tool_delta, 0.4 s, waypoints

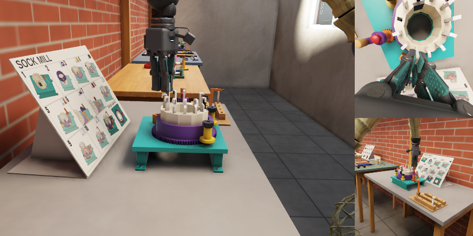R -36 161 814, 1 100 -1, -50 0 -87, 5. Base. Camera 346, 1 30 95, 100 -3 0

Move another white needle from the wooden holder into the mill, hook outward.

R500500526500500500496 B500500500
